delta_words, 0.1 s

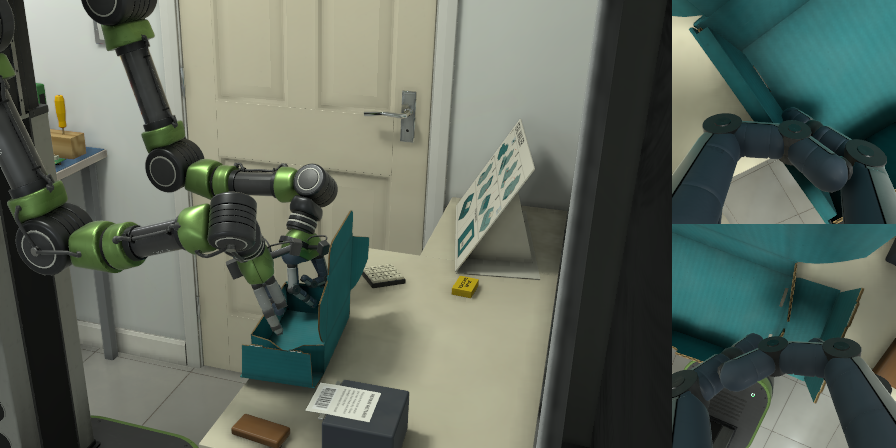R -91 662 1158, 35 94 6, 20 -1 -98, 9, tips 0 -24 143, 12 -22 98, -12 25 151. L -36 748 1371, 25 94 -21, -79 7 -61, 0, tips 0 6 143, 12 17 85, -12 -12 146. Base. Camera 1563, 0 39 92, 100 -1 0

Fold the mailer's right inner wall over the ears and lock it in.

R right 3 up 12 near 20 tipaway 10 cw 4 tipright 2 open 1t500500501i500500500m500500500 L down 15 away 1 tipaway 1 tipleft 1t500476484i500498514m500517492 B500500500
